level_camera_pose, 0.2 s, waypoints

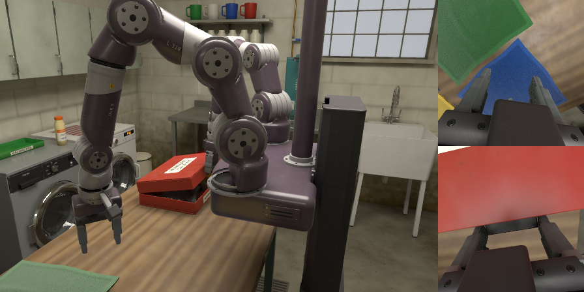R -25 478 1274, -10 99 4, 32 0 95, 80. L -267 425 637, -6 99 12, 87 0 49, 62. Base. Camera 623, 0 29 96, 100 -1 0
R494620569490599504532500595080 L433606409494599512587500549062 B500500500

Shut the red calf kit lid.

R494629569495600502532500595074 L433606410494599512587499549062
